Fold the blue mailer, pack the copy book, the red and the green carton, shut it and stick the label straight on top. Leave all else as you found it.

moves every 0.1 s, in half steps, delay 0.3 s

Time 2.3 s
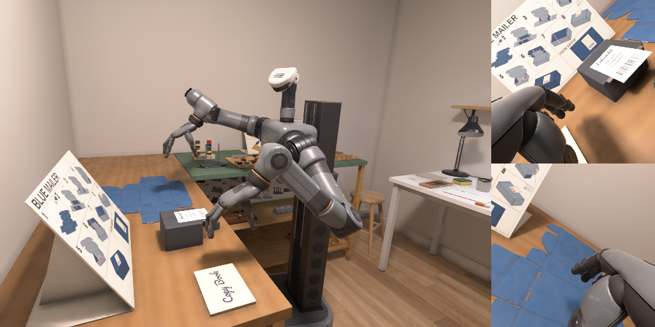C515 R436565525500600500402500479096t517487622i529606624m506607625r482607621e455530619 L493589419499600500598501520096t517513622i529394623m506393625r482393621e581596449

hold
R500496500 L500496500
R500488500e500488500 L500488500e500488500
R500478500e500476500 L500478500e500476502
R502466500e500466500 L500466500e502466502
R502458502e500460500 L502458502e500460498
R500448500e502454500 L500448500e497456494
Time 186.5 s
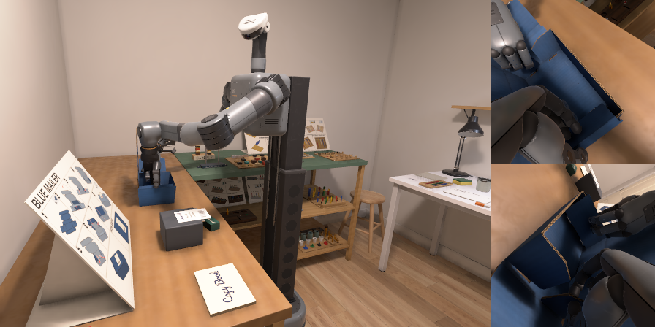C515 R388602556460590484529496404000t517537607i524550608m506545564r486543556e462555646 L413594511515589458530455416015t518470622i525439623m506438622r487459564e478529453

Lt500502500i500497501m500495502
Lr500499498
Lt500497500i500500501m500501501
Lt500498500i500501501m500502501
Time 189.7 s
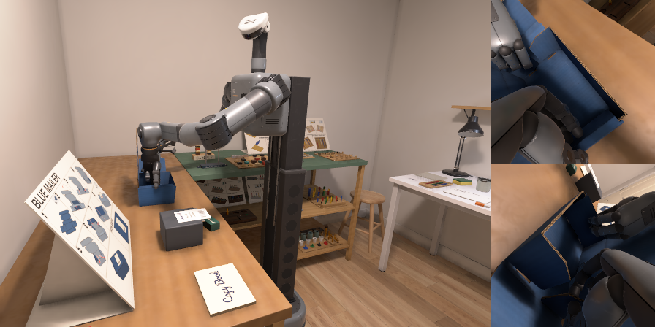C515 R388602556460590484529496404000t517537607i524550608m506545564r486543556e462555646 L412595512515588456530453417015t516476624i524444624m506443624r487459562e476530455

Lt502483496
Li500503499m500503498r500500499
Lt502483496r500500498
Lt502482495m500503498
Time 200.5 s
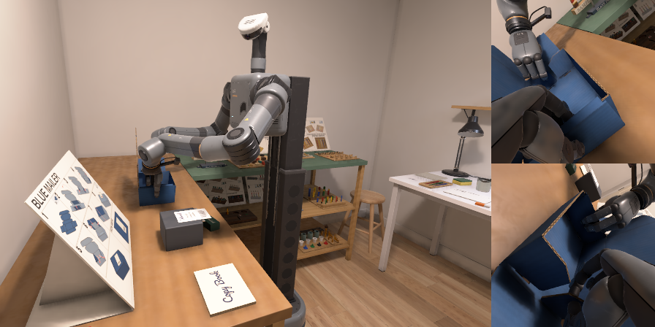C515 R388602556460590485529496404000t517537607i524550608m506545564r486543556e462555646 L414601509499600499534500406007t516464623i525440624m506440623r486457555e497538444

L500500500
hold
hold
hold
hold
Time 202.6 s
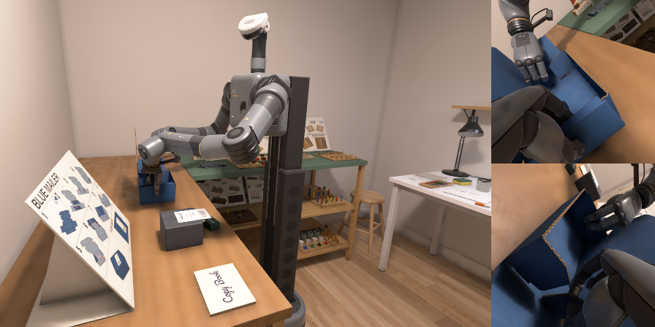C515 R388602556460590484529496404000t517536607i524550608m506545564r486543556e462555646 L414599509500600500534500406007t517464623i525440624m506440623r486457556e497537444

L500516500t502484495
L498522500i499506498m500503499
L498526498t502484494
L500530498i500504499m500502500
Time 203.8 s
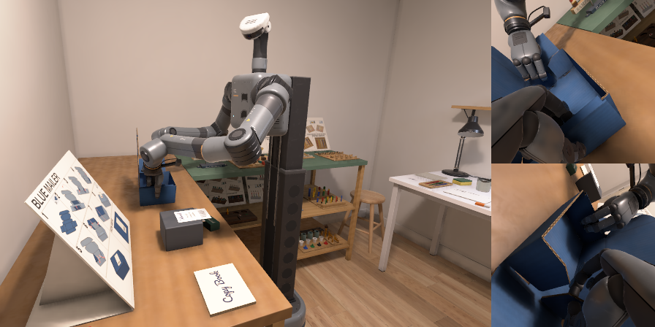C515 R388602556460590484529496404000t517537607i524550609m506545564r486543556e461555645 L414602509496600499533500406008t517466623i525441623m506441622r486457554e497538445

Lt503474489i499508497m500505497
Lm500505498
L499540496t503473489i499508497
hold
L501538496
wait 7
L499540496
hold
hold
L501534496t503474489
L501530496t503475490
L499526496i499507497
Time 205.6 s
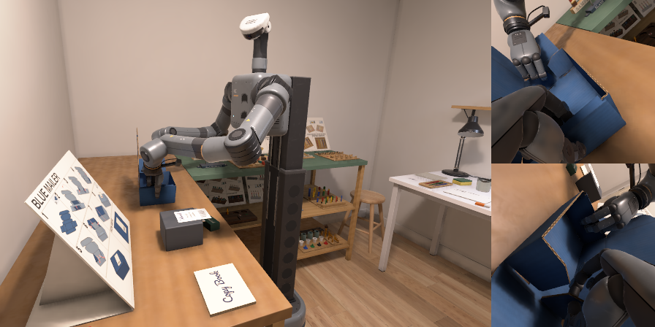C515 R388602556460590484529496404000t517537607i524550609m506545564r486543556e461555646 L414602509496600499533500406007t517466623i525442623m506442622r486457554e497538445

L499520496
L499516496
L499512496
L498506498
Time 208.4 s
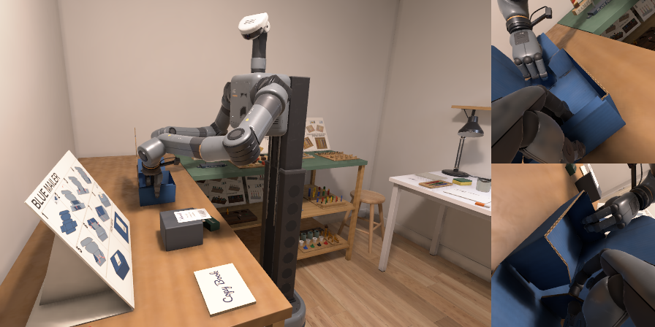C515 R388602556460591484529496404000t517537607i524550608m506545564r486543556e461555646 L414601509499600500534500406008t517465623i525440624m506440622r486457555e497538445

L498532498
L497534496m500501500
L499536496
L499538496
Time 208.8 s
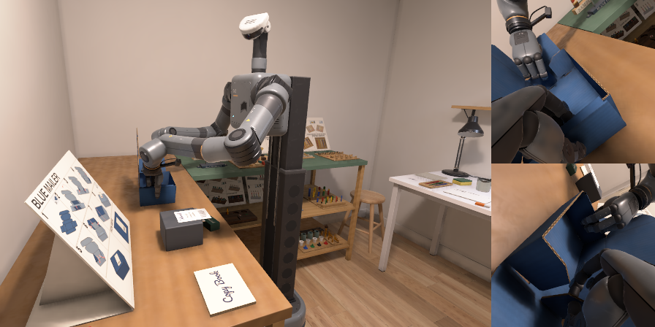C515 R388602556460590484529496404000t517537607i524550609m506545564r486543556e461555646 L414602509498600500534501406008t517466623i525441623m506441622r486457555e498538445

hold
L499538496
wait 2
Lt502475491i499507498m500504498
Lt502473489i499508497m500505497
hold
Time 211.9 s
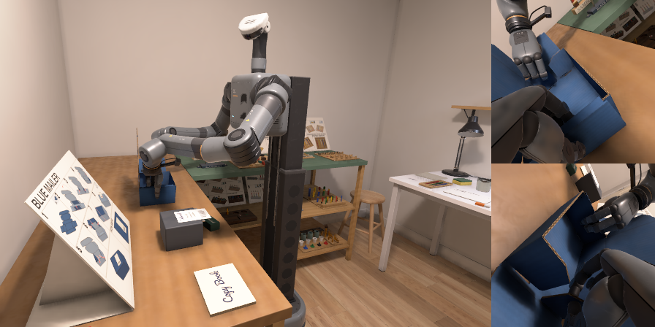C515 R388602556460590484529496404000t517537607i524550609m506545564r486543556e462555646 L414601509498600500534500406007t517465623i525441624m506441622r486457555e498538445

R500508500 L500488500
hold
hold
hold
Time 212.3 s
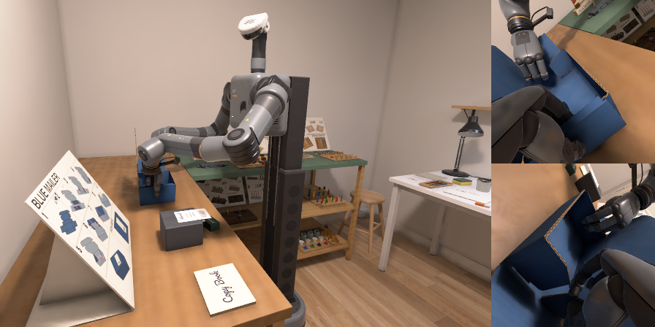C515 R388602556460590484529496404000t517537607i524550608m506545564r486543556e462555646 L414600509500600500534500406007t517465623i525441624m506441622r486456556e497538444

hold
Lt503478491i499509496
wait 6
L498502498t502480492i499508497m500504498
L498508498t502481493i499507497
L500512500t502482493m500503498
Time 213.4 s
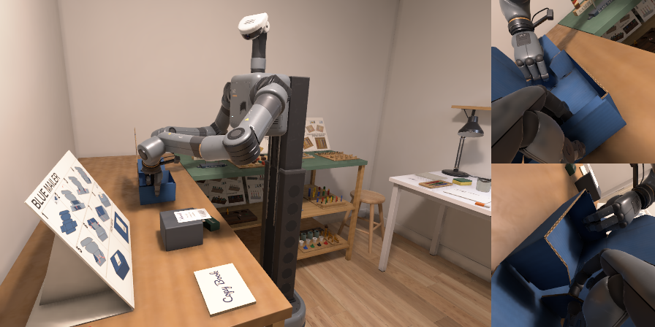C515 R388602556460590484529496404000t517537607i524550608m506545564r486543556e461555646 L414600509500600500534500406007t517465623i525440624m506441622r486456556e497538444

R500508502 L500514502t501483494m500503499
L498514502i500506498
L498520500t501483494
L498524498t502483494m500502499
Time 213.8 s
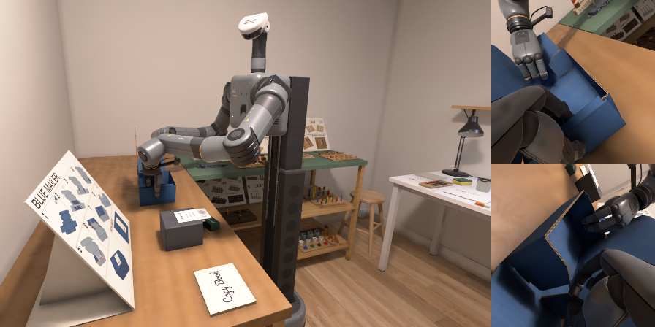C515 R388602556460591484529496404000t517537607i524550609m506545564r486543556e461555646 L414601509500600500534500406008t517465623i525441624m506440622r486457555e498538445

L498528498i500504499
L498532498
L497536496m500501500
L498536498
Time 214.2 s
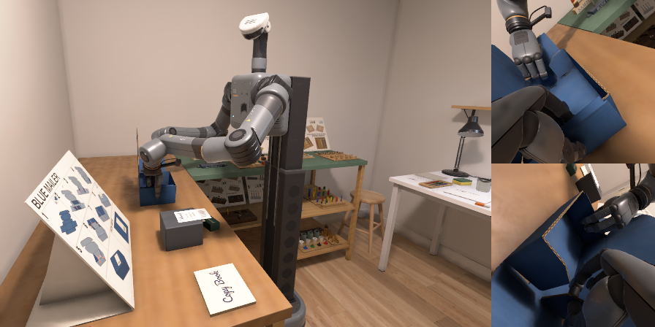C515 R388602556460590484529496404000t517537607i524550609m506545564r486543556e461555646 L414602509498600500534501406008t517466624i525441623m506441622r486457555e498539445

L499538496
hold
L499538496
hold
hold
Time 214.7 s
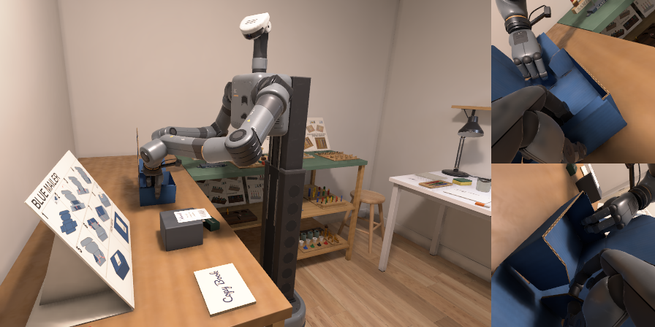C515 R388602556460590484529496404000t518537607i524550609m506545564r486543556e461555645 L414602509496600499534501406008t518467624i525442623m506442622r486457554e498539445

Lt502475490i500506497m500504498
Lt502473489i499507497m500505497
hold
Lt502473489m500504498
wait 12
L499534496
L499528496
L499524496
L498522498
L498520498
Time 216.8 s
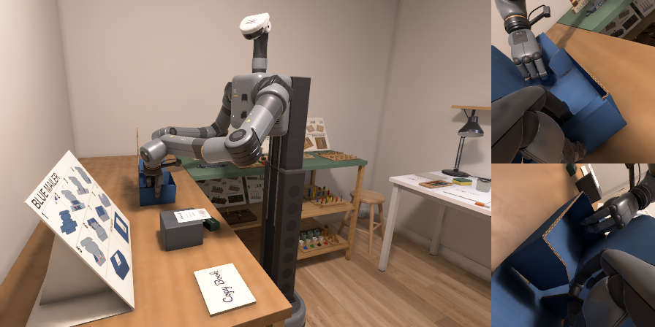C515 R388602556460590484529496404000t518537607i524550609m506545564r486543556e461555646 L414602509497600499534500406007t518466623i525442623m506442622r486457554e498539445

hold
Lt503473489
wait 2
Rt503509496i500492495 Li499508497
Rt500501500i500499500 L498518498
Rt500499500i500501500
Rt500498500i500502500
Rt500498500i500503500
Rt500497500i500503500
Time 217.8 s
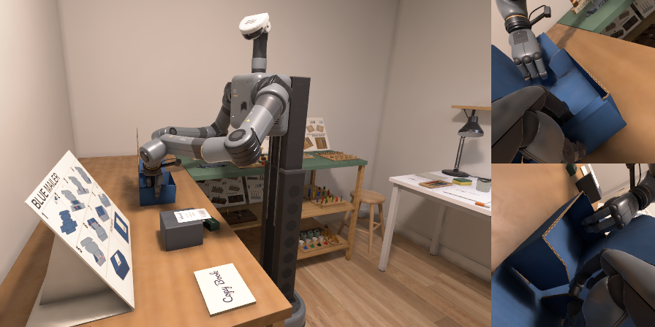C515 R388602556460590484529496404000t518536608i524551609m506545564r486543556e462555646 L414602509497600499534500406007t517466623i525442623m506442622r486457555e498539445

Rt500492501i501511500m500499504r500499504
Rt500488500i501515500m500499507r500497506 L501518496
Rt500486500i502518500m500498508r500498507
Rt500486501i501515500m500500506r500499506
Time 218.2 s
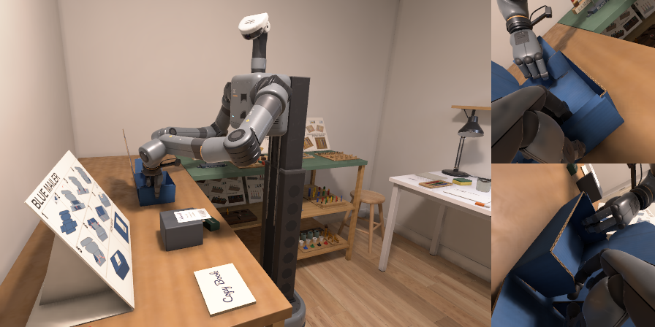C515 R388602557460591485529497404000t517534608i525554609m506545564r486543556e462555646 L414602509498600500534501406007t518464623i525440624m506441622r486457555e498539445

Rt500491501m500500504r500500504 L501520496
Rt500497500r500500503
Rt500500499m500500502
hold
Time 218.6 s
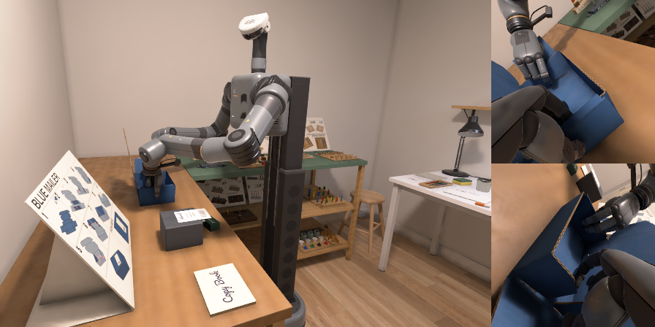C515 R388602556460591485529497404023t517519608i526573609m506543572r487540564e462555646 L414602509498600500534501406007t518464623i525440624m506441622r486457555e498539445

Rt500500499
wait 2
Rm500501500
R498498498
R500488498
R500480500
R502476500
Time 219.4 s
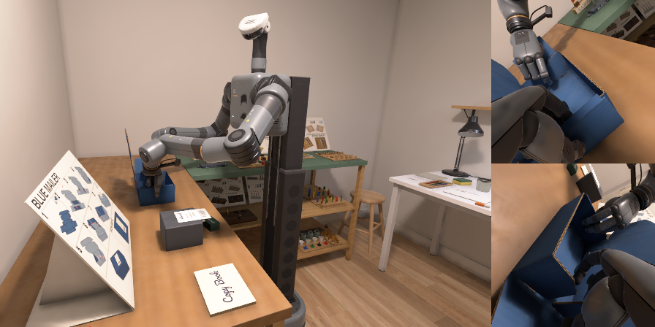C515 R388602556460591485529497404028t517516608i527577609m506544575r487540566e462555646 L414602509498600500534501406007t518464623i525440624m506441622r486457555e498539445

R502472500
R500466502
R499456504
R499448506
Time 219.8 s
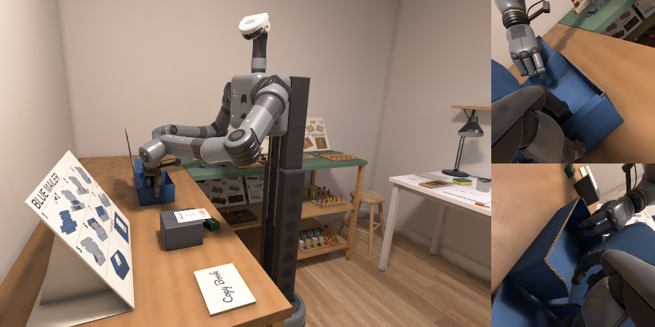C515 R389598557460590485529497404029t517516608i527577609m506544575r487540566e462555647 L414602509498600500534501406007t518464623i525440624m506441622r486457555e498539445

R497442508
R497438508
R508456497497512496500
R532490473493534491500e538530486
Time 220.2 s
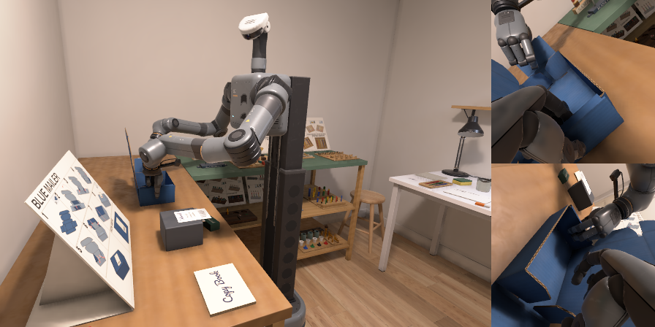C515 R390589558460590485529497404029t517516608i527577609m506544575r487540566e461552649 L414602509498600500534501406007t518464623i525440624m506441622r486457555e498539445

R546518453488552486500e562556465
R544528443486558484500e569564447
R536530440486556486500e571562431
R532532441488556486500
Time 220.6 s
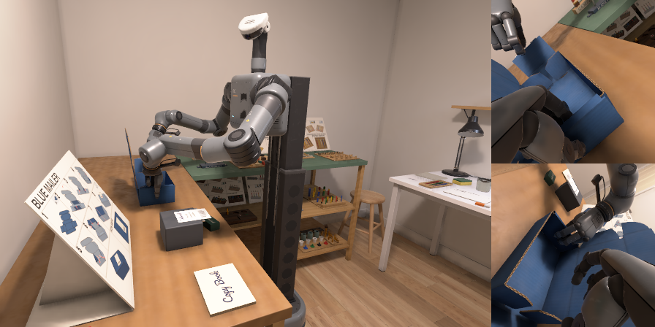C515 R393580557461591487518494402029t517516608i527577609m506544575r487540566e463552650 L414602509498600500534501406007t518464623i525440624m506441622r486457555e498539445

R528526445488556486500
R529518449486556486500
R530510457486556486500
R534504467488556486500e560514441
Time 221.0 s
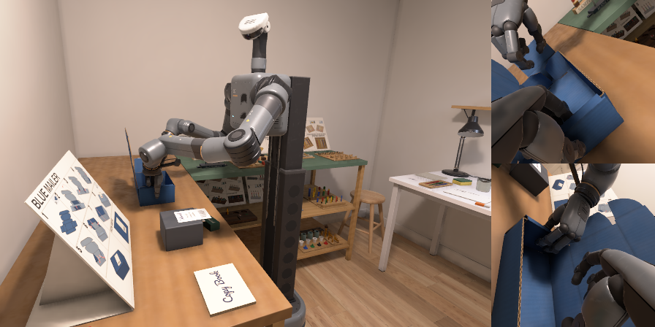C515 R402585546468595492475484405029t517516608i527577609m506544575r487540566e478565636 L414602509498600500534501406007t518464623i525440624m506441622r486457555e498539445

R536502483488556486500e535502477
R536506499488556486500e525498502
R531514508488550488500e520496513
R522522513491538491500e522494511
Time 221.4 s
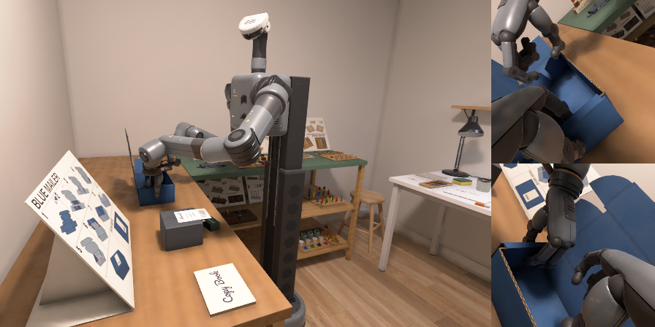C515 R409587537476597494437480425029t517516608i527577609m506544575r487540566e493571620 L414602509498600500534501406007t518464623i525440624m506441622r486457555e498539445

R512522510495524493500e523494505
R503512504e512498498
hold
hold
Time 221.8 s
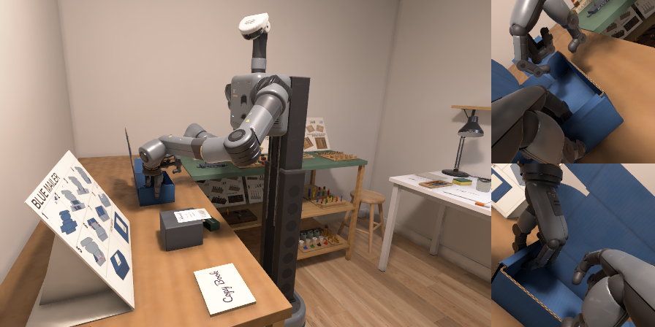C515 R417589538483598493413481455029t517516608i527577609m506544575r487540566e498571621 L414602509498600500534501406007t518464623i525440624m506441622r486457555e498539445

hold
R498502498
hold
R499502496
hold
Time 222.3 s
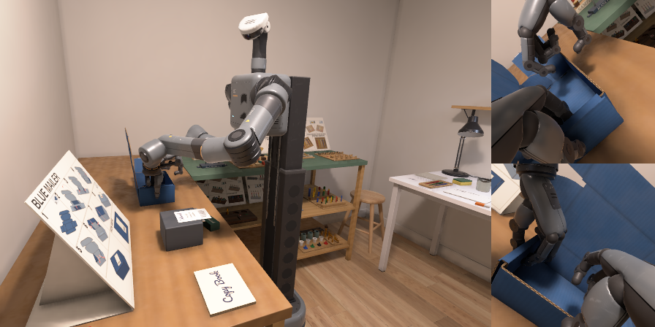C515 R417591539484598493411482458029t517516608i527577609m506544575r487540566e499570621 L414602509498600500534501406007t518464623i525440624m506441622r486457555e498539445

hold
hold
R494512501500498500500
R490524503500494498500
R488530504500492498500
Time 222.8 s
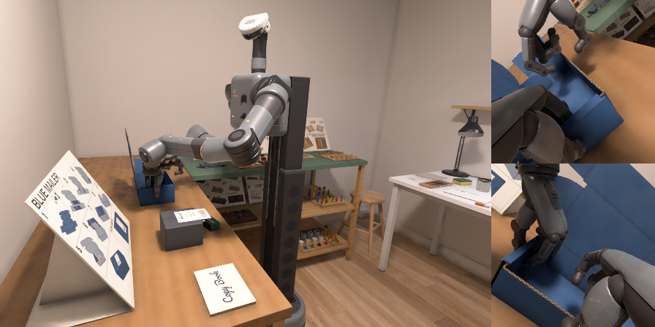C515 R418591539484598493411482458029t517516608i527577609m506544575r487540566e500570621 L414602509498600500534501406007t518464623i525440624m506441622r486457555e498539445

R488528502500492500500
R490528501500494500500
R490526501500494500500
R488518500
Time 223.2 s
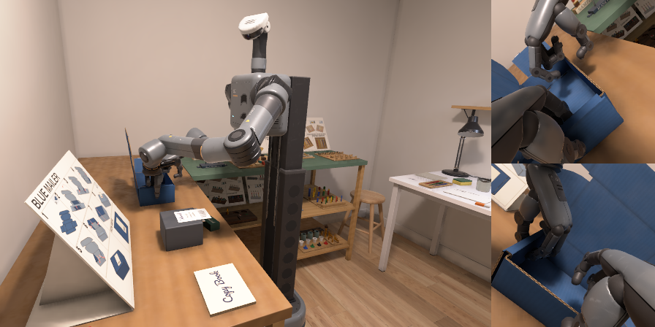C515 R417595540485599492413483455029t517516608i527577609m506544575r487540566e499570623 L414602509498600500534501406007t518464623i525440624m506441622r486457555e498539445

R485510496500498500500
R485504492
R487502492
hold
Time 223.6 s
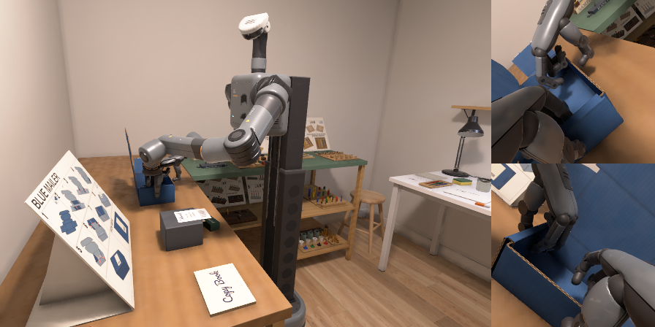C515 R415599540485598492414482452029t517516608i527577609m506544575r487540566e497570625 L414602509498600500534501406007t518464623i525440624m506441622r486457555e498539445

hold
hold
R496502499
R493502497
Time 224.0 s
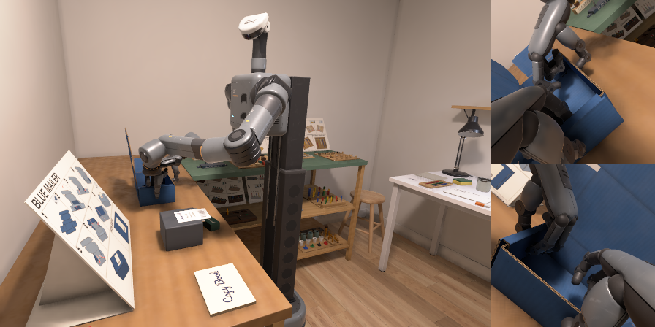C515 R413600539485598491414482451029t517516608i527577609m506544575r487540566e496570624 L414602509498600500534501406007t518464623i525440624m506441622r486457555e498539445

R492502497
R492502497
R492502497
hold
R493502497
hold
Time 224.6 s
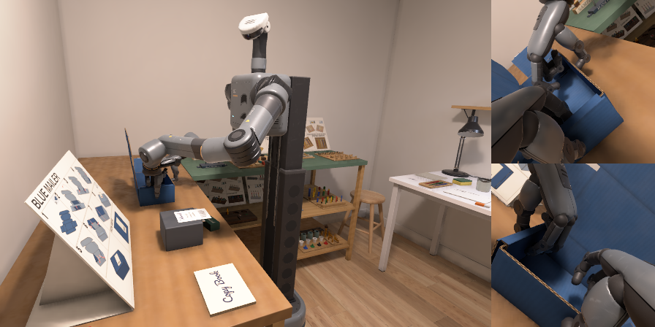C515 R412600539485598491414482451029t517515608i527577609m506544575r487540566e495570624 L413602509498600500534501406007t518464623i525440624m506441622r486457555e498539445

R493502495t500501500
hold
hold
hold
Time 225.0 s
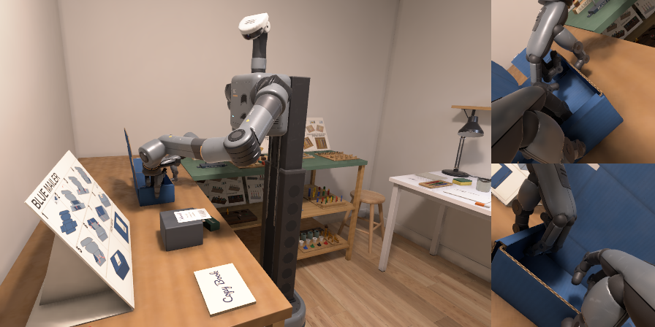C515 R412600539485598492414482451029t517515608i527577609m506544575r487540566e494570623 L413602509498600500535501406007t518464623i525440624m506441622r486457555e498539445

hold
R495500497
hold
R495502497
R495502497
Rt501502499 L503522495
R493502495 L503528495
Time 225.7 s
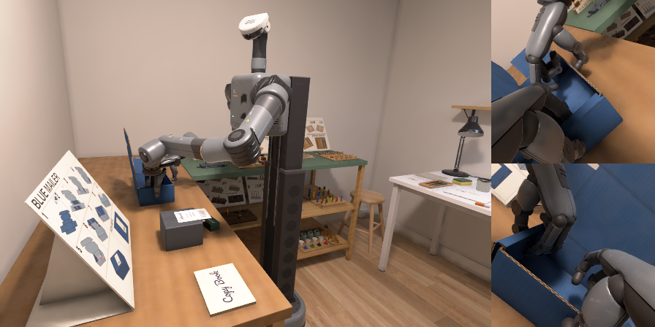C515 R411599538485598492414483451029t517515608i527577609m506544575r487540566e494571623 L413602509498600500535501406007t518464623i525439624m506441622r486457555e498539445

L503532495
R493502495 L503536495
R491502495 L503536495
R491502493 L503538495
R491502493t501500500
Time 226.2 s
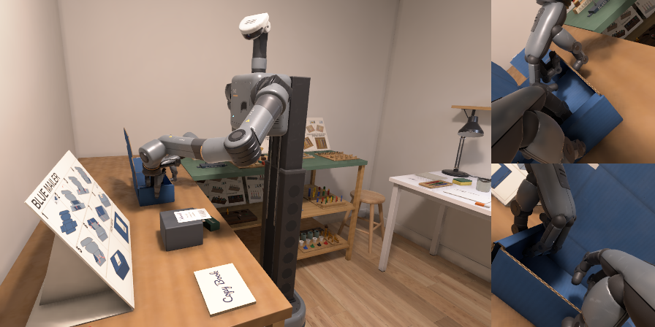C515 R411599538485598492414482451028t517516608i527577609m506544575r487540566e494571623 L413602509497600500535501406007t518464623i525440624m506441622r486457555e498539445

R491502493 L503538495
L503540495
R491504495t501501499
R489504494
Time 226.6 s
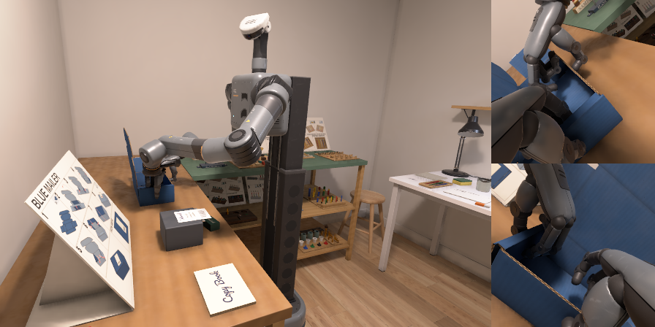C515 R411599538484598492414482451029t517516608i527577609m506544575r487540566e493571623 L413602509497600500535501406007t518463623i525439624m506441622r486457555e497539445

hold
hold
hold
R491502493
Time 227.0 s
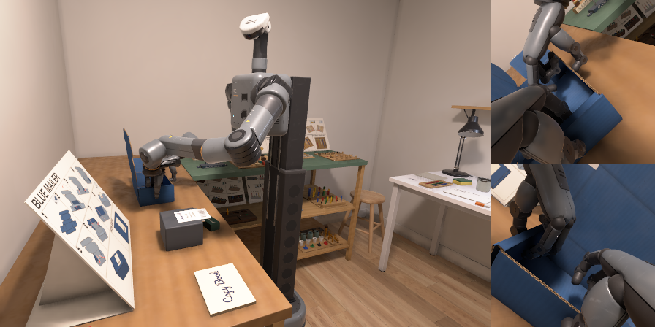C515 R410599538484598492414482451029t517515608i527577609m506544575r487540566e493571622 L413602509497600500535501406007t518463623i525439624m506441622r486457555e497539446

Rt500502499
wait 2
Rt501502499
R493500495
R495492497
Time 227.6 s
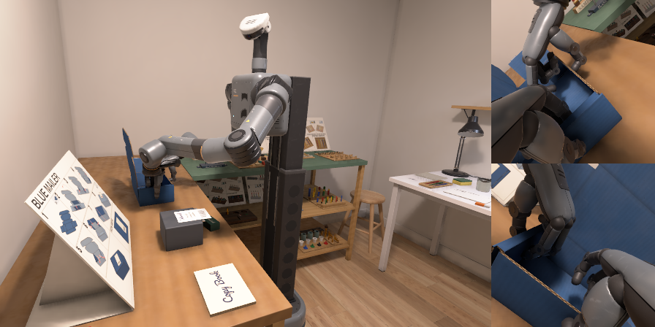C515 R410599538485598491414482451029t517515608i527577609m506544575r487540566e493571622 L413602509497600500535501406007t519463623i525439624m506441622r486457555e497539446

R495482497
R498478498
R498476498
R498470500
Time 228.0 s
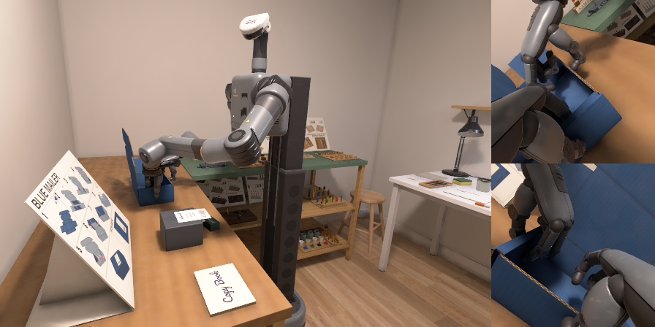C515 R410598538484598491414482451028t518516608i527577609m506544575r487540566e493571622 L413602509497600500535501406007t519463623i525439624m506441622r486457555e497539446

R498462502t500499501
R497452505500500498500
R495444507t499499501
R493440507
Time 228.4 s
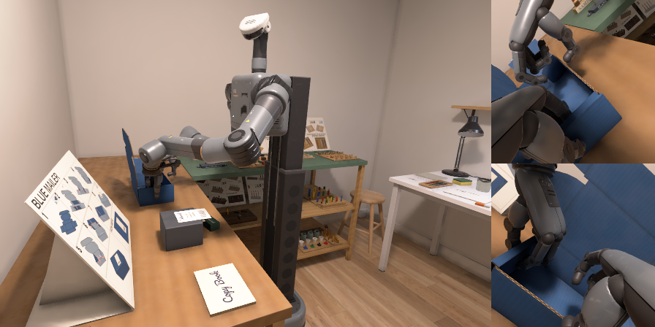C515 R411591538484598491414482451027t518517607i527577609m506544575r487540566e492571622 L413602510497600500534501406007t519463623i525439624m506441622r486457555e497539446

R486444512500496498500
R456468529498474498500
R427488551494452501500
R417492571492442501500e444466587 L505538495
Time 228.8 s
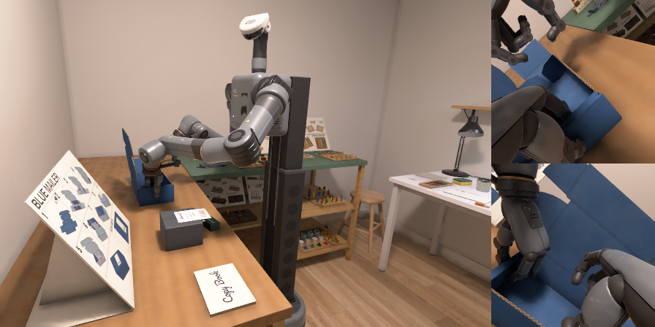C515 R411579540485598491415482451028t517516608i527577609m506544575r487540566e490571621 L413602510497600500534501406007t519463623i525439624m506441622r486457555e497539446

R425488580490442501500e448458584
R434488585490442501500e449452580
R438488586490442501500e445450569
R438490586490442501500e440452549
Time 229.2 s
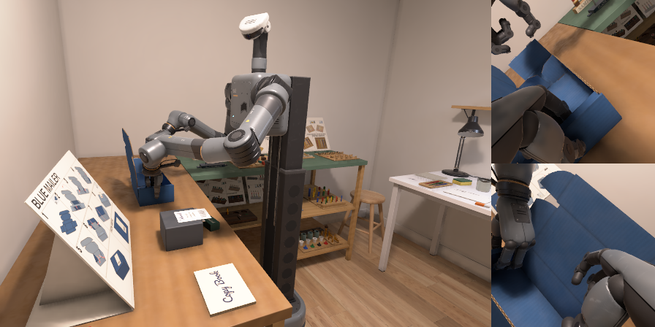C515 R398575552489598482436479426028t517516608i527577609m506544575r487540566e480568632 L413602510497600500534501406007t519463623i525439624m506441622r486457555e497539446

R438496586490442501500e435458528
R441500583490440501500e426464509
R443504577490440501500
R444510571490440501500
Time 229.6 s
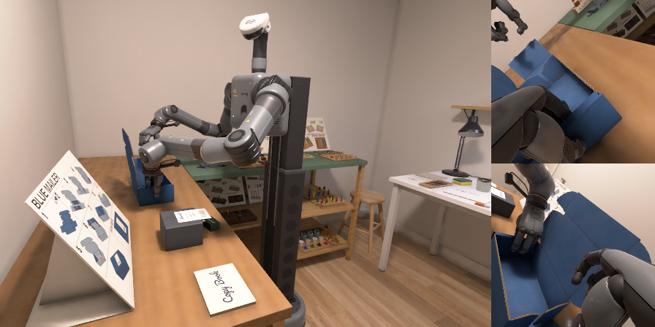C515 R387572570496596473474473408028t517516608i527577609m506544575r487540566e468557646 L413602510497600500534501406007t519463623i525439624m506441622r486457555e497539446

R447516564492440501500
R455516551494450501500
R465514537496462501500e436460475
R479510521500478498500e462470487
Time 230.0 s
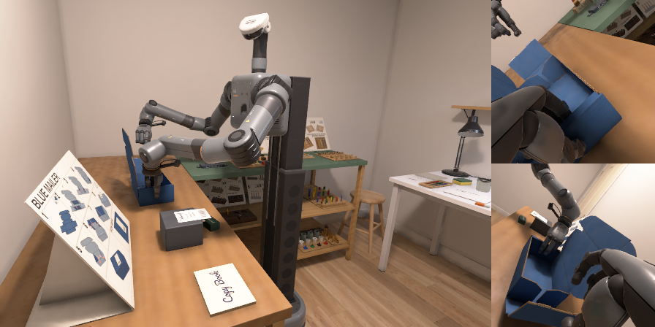C515 R377573586508594466517465408028t517516608i527577609m506544575r487540566e451550646 L413602510497600500534501406007t519463623i525439624m506441622r486457555e497539446

hold
R494506499502500500500
hold
R494504499
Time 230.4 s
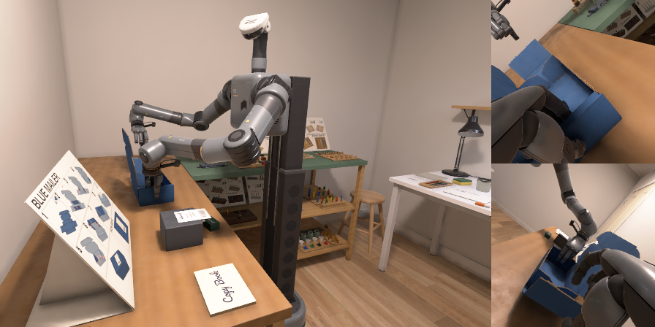C515 R372574593516593466538462416028t517516608i527577609m506544575r487540566e437542641 L413602510497600500534501406007t519463623i525439624m506441622r486457555e497539446

Rt500499502i500502504m500499503
Rt500493509i501510511m500502517
R493504497t500483514i502521514m500522540
Rt500476512i502522510m500545544
Rt500479505i502517503m500554531
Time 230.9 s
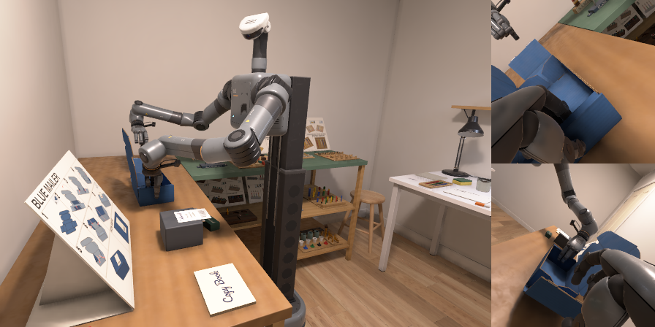C515 R372574593515593466538463415029t517515609i527578612m506544577r487540566e437542641 L413602510497600500534501406007t519463623i525439624m506441622r486457555e497539446

Rm500543511
Rt500495499i500503499m500524501
hold
Rt500501500i500496501m500499499
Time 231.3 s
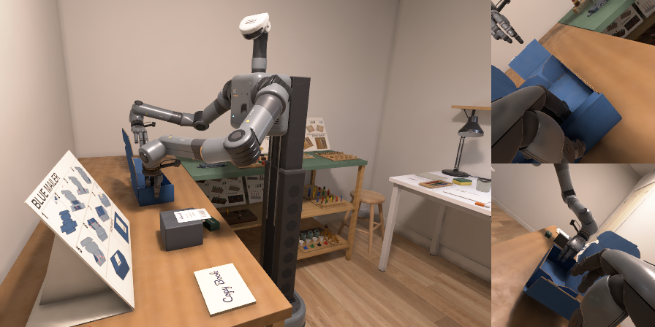C515 R372574593515593466538463415091t517490623i529605624m506591625r487540566e437542641 L413602510497600500534501406007t519463623i525439624m506441622r486457555e497539446

R488520498504498501500t500507502i499489502m500491500e492492499
R479542497508496503500t500510501i498484501m500488500e483484496
R479552495508496503500t500514501m500488500e485488492
R485552492507496503500t500512500i499490499m500488500
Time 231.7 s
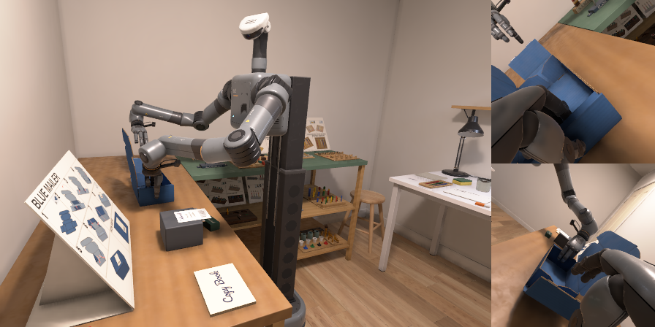C515 R372575593515593467538463415096t517489622i529604624m506604624r487540566e437542641 L413602509497600500534501406007t519463623i525439624m506441622r486457555e497539446

R494548485t500511500i500496500m500490500
R503542477t500505500i500496500m500495500
R510528470500500498500t500503500m500499500
R513512464498500498500t500509500i500494500m500497500r500500499
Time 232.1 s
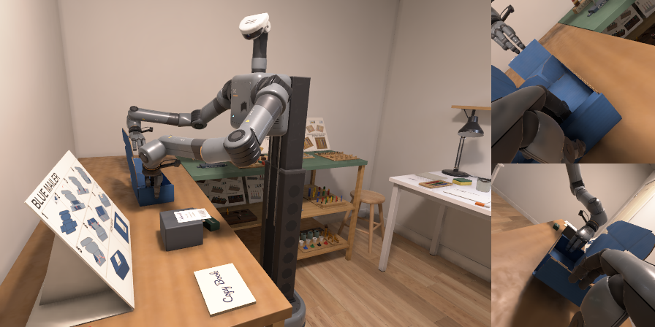C515 R369585592514595472542469415068t517504624i527587624m506589625r487540566e434540639 L413602510497600500534501406007t519463623i525439624m506441622r486457555e497539446

R514504460495500497500t501517499i499491500m500493499r500500497
R514500460493502497500t501519498i499491499m500491498
R515494461498500498500t500495500i500504500m500502500r500500501
R515488461502500500500
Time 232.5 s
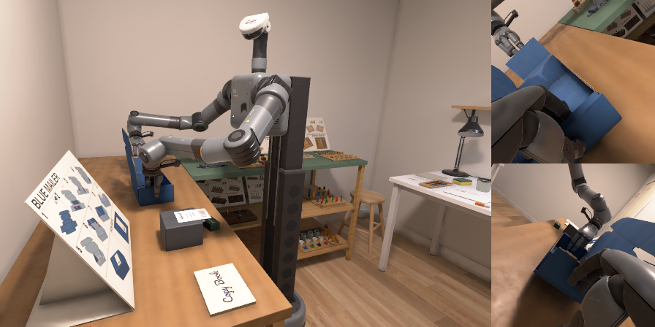C515 R372589586514595471542467415055t517512624i527582625m506584625r487541566e436543637 L413602509497600500534501406007t519463623i525439624m506441622r486457555e497539446

R515488461504500501500m500507502
R513490462504500501500i500502500m500504501r500500501
R513494462506500501500t500498500m500503500
R513496462508500503500
